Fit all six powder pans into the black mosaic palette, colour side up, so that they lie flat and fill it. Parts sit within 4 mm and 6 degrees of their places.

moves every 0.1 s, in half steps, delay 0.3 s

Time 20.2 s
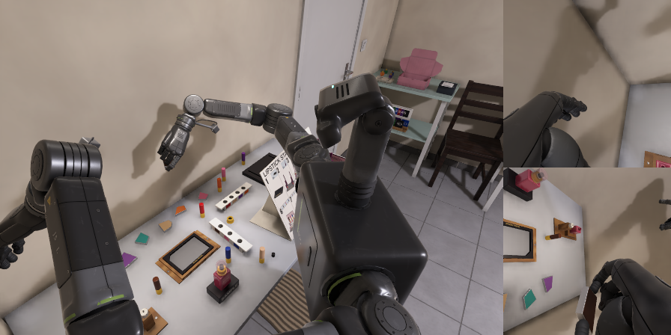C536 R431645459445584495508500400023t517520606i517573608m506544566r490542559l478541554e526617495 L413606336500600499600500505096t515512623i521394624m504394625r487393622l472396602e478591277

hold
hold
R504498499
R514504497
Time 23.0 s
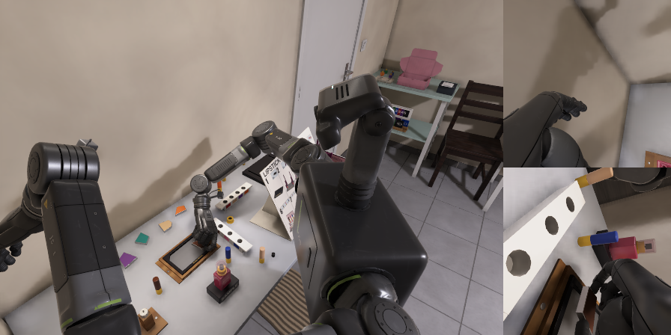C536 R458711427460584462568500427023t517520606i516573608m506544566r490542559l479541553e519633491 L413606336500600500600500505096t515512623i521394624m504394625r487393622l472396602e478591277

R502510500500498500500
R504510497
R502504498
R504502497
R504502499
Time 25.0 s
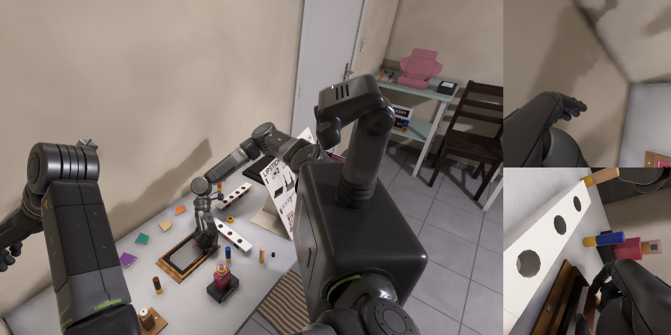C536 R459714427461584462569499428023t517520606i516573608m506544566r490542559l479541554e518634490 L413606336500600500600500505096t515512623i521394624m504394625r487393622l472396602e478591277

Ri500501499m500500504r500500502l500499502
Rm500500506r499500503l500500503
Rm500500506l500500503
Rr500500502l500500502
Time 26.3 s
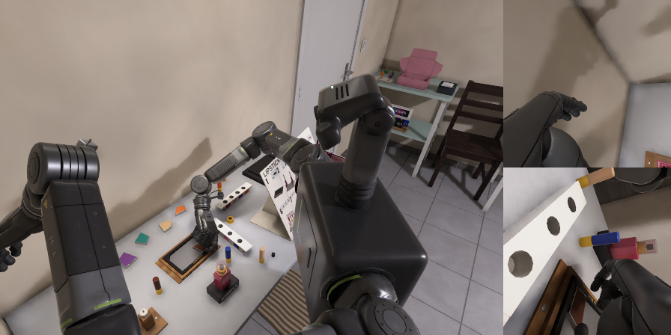C536 R458710427460584464566499425031t516516607i516579608m506544574r490541565l478539559e519632491 L413606336500600500600500505096t515512623i521394624m504394625r487393622l472396602e478591277

R463472498499562476500
R457482501501564473500
R460492502501564473500
R460498504501566473500e485490497
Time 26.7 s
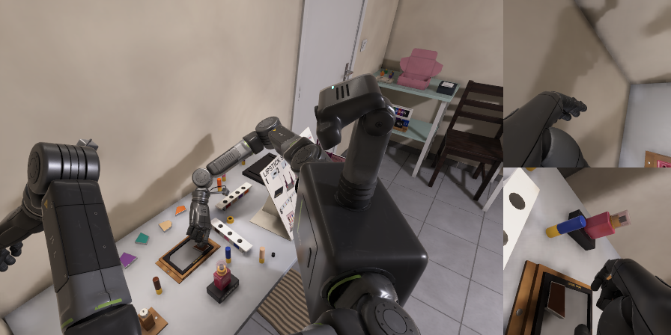C536 R452703428461590479532492406031t516515607i516579608m506544574r490540566l479539560e522629492 L413606336500600500600500505096t515512623i521394624m504394625r487393622l472396602e478591277

R462500506501566473500
R463498508501566473500
R467500509501566473500
R468502511501566475500
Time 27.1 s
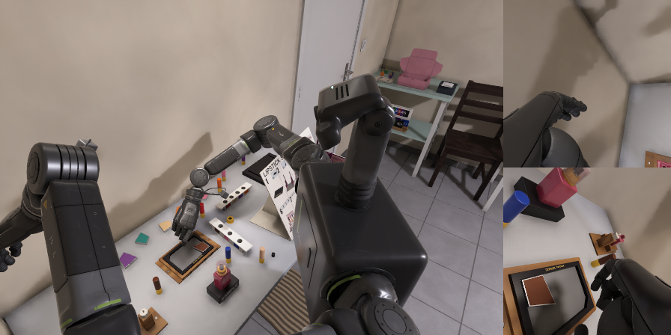C536 R444702430474596495484490402031t516515607i516579608m506544574r490540566l479539560e518627492 L413606336500600500600500505096t515512623i521394624m504394625r487393622l472396602e478591277

R468502515501568477500
R469502517504568479500
R472502520504568481500
R472502522503570483500
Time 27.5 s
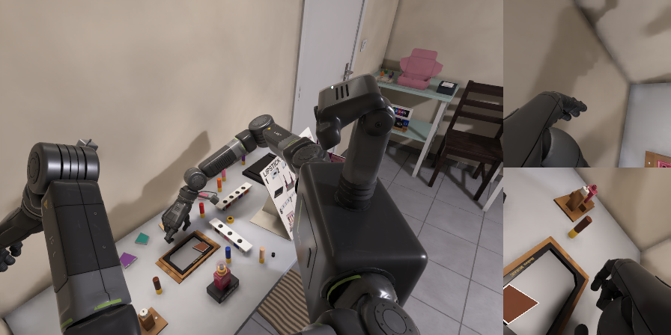C536 R437703433492600504440498420031t516515607i516579608m506544574r490540566l479539560e514626490 L413606336500600500600500505096t515512623i521394624m504394625r487393622l472396602e478591277

R472502524503570487500
R475502526504572489500e477506486
R475500528503572493500e477504486
R477498529504572497500
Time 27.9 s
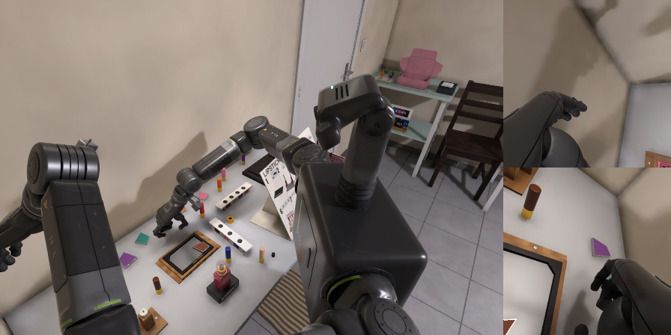C536 R431705438507600506410509458031t516515607i516579608m506544574r490540566l479539560e509627488 L413606336500600500600500505096t515512623i521394624m504394625r487393622l472396602e478591277

R482498532504572501500
R485496536503570505500
R486496540504570507500
R486496542502568512500
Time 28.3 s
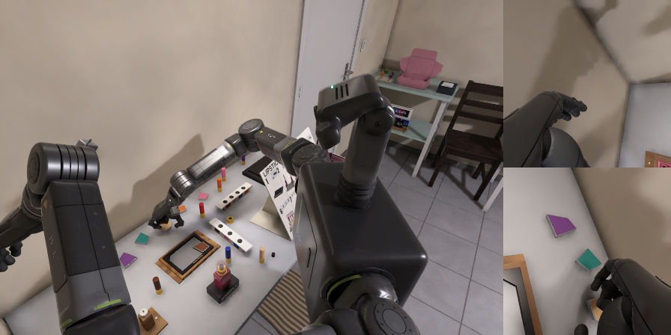C536 R426705444513599503401513509031t516515607i516579608m506544574r490540566l479539560e505629485 L413606336500600500600500505096t515512623i521394624m504394625r487393622l472396602e478591276

R490502539503562514500
R494508538503554514500e488510490
R496512529502544510500
R498516521502532508500
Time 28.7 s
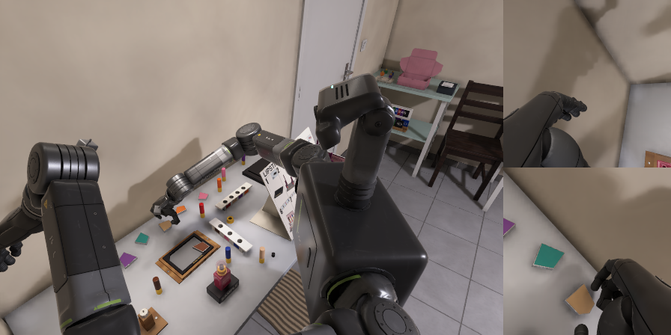C536 R423705453506600500416505554031t516515607i516579608m506544574r490540566l479539560e503632483 L413606336500600500600500505096t515512623i521394624m504394625r487393622l472396602e478591276

R500518510501520506500
R501518504
R502512500500502500500
hold
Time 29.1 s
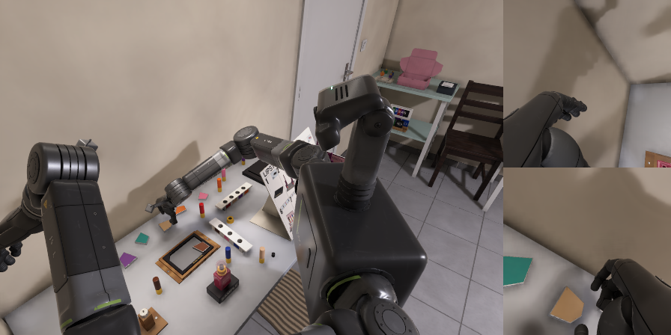C536 R422709458500600500432500573031t516515607i516579608m506544574r490540566l479539560e502634481 L413606336500600500600500505096t515512623i521394624m504394625r487393622l472396602e478591277

hold
hold
R497502495
R492508491
R494518491
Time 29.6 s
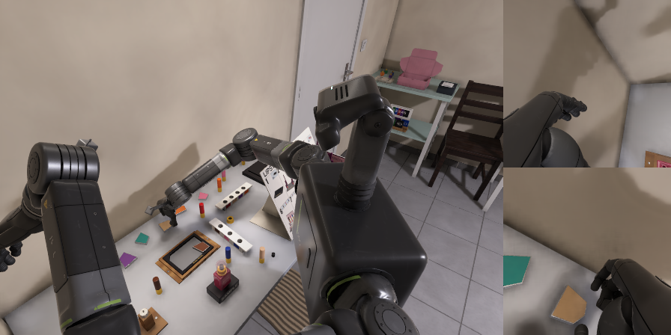C536 R422711458500600500433500574031t516515607i516579608m506544574r490540566l479539560e501635481 L413606336500600500600500505096t515512623i521394624m504394625r487393622l472396602e478591277

R496522493
R499524496
R502518498
R502512500
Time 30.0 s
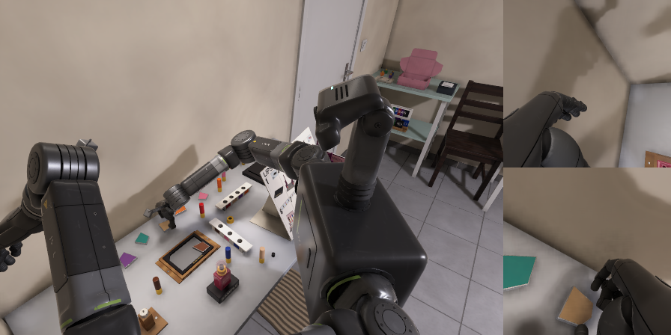C536 R420714457500600500433500574031t516515607i516579608m506544574r490540566l479539560e499637479 L413606336500600500600500505096t515512623i521394624m504394625r487393622l472396602e478591277

R502508500
hold
hold
hold
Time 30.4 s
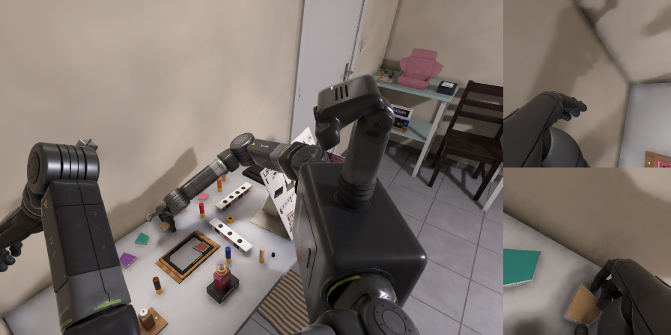C536 R420718457500600500433500574031t516515607i516579608m506544574r490540566l479539560e499639478 L413606336500600500600500505096t515512623i521394624m504394625r487393622l472396602e478591277

Rt501504499i501495499
hold
hold
Rt500503500i500498500
Ri500498499m500500499
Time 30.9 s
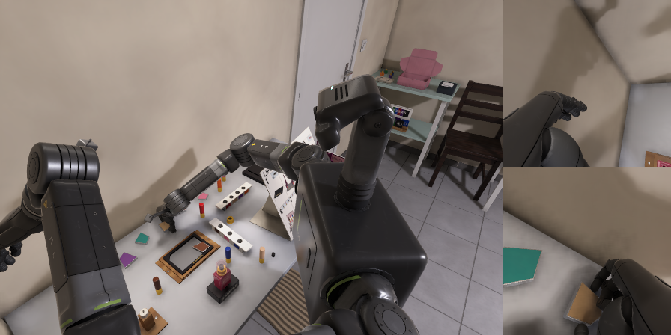C536 R420718457500600500433500574027t516518607i516576608m506544574r490540566l479539560e499639478 L413606336500600500600500505096t515512623i521394624m504394625r487393622l472396602e478591277

Rt500504499i501495498m500500497r500500497l500500498
Rt500506499i501493498
Rm500500497r500500497l501500497
Rm500500497r500500497
Rt501506499m500500497r500500497l501501498
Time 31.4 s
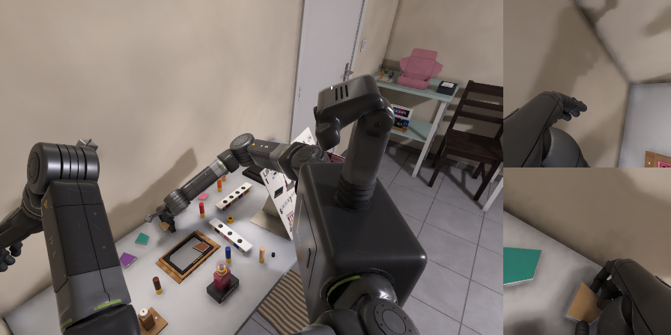C536 R420718457500600500433500574025t516519607i517574607m506544572r490540564l479539558e499639478 L413606336500600500600500505096t515512623i521394624m504394625r487393622l472396602e478591277

Rt501506498m500500497r500500497l500500498
Rm500500497r500500497l500500498
hold
R504490497m500500497r500501497l500501498
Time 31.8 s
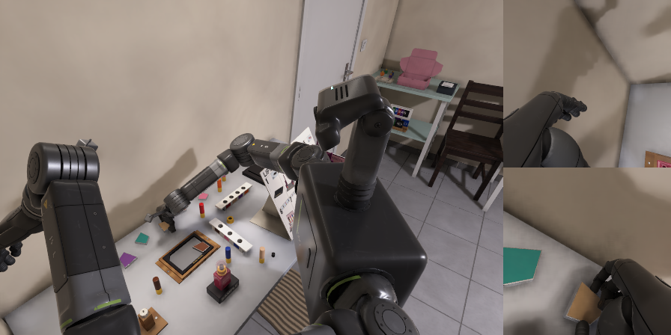C536 R420718457500600500433500574024t517520607i516574607m506544568r490540561l479540555e499639478 L413606336500600500600500505096t515512623i521394624m504394625r487393622l472396602e478591277

R504474497
R505458497500492502500m500500497l500501498
R509450494501478506500
R514448491504462509500m500501498r500501499l500501498e534464534
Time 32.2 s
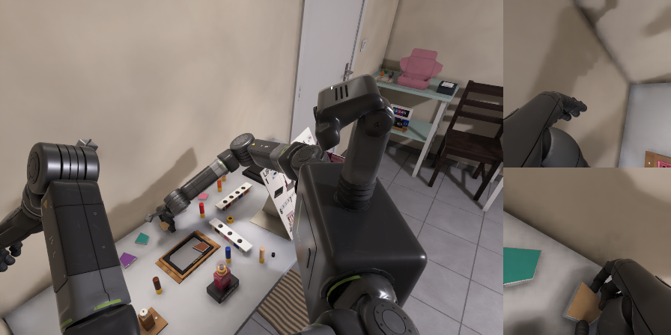C536 R420716457500600500433500574024t517520606i516574607m506544565r490540558l478541553e499638478 L413606336500600500600500505096t515512623i521394624m504394625r487393622l472396602e478591277

R520448488507448513500
R523454485510438516500
R527460482511432516500r499502499
R528466480513432514500
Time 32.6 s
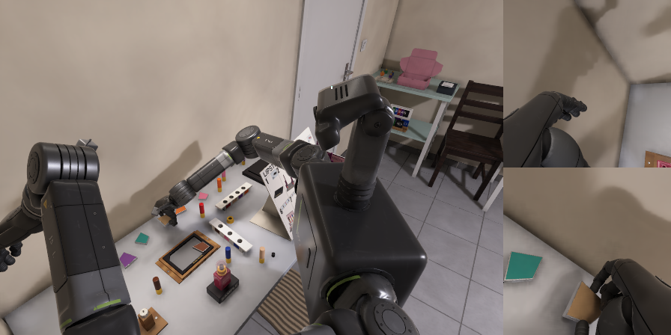C536 R422706456494600502417494555025t517520606i516574607m506545563r490541557l478542551e506632485 L413606336500600500600500505096t515512623i521394624m504394625r487393622l472396602e478591277

R528470478515432513500
R527476474517432511500
R527482472516432507500
R525486470517432505500
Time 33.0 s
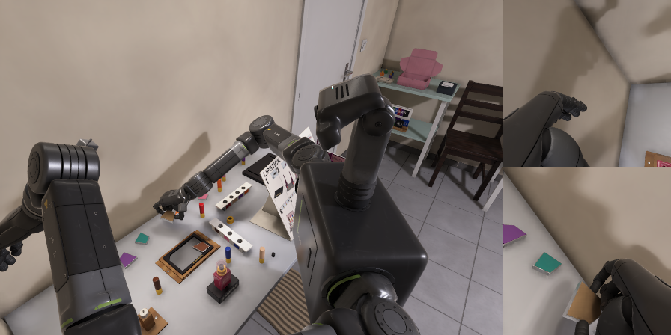C536 R427699452481598506402481507025t517520606i516574607m506545562r490543556l478542551e518626492 L413606336500600500600500505096t515512623i521394624m504394625r487393622l472396602e478591277

R524492468519432502500
R520498467518436500500e494476501
R515500472514446499500e483476497
R511500475514452499500e476476495
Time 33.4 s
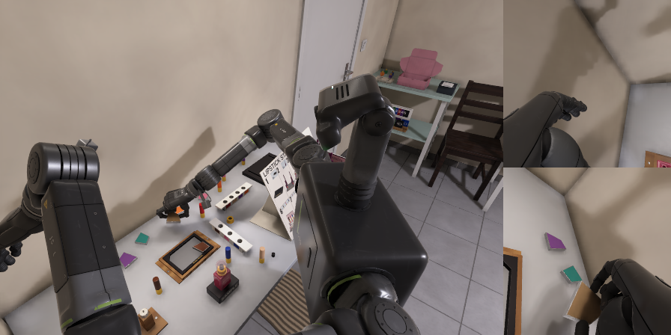C536 R432697446474596507412480458025t517520606i516574607m506545562r490543556l478542551e524622494 L413606336500600500600500505096t515512623i521394624m504394625r487393622l472396602e478591277

R512504477514454497500
R510504478511456496500
R508504478511458496500
R509504476513456493500e475512489
